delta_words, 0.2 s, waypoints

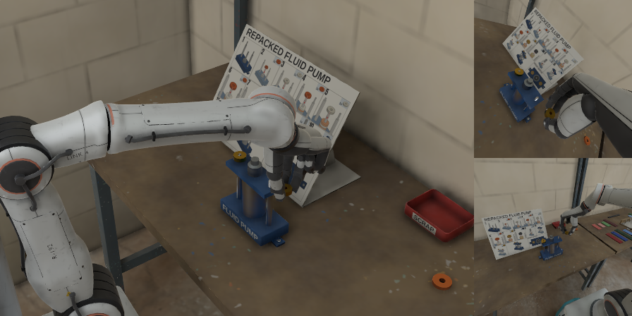R 99 919 1122, 0 100 1, 48 -1 87, 21, tips 21 43 176, 34 85 178, 9 85 177, -14 60 80, -31 59 72. Base. Camera 1104, 0 60 80, 100 0 0

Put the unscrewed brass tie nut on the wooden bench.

R right 13 down 39 near 25 tipnear 1 cw 4 close 15t501512497i499493498m500495498r499501500l501500500 B500500500
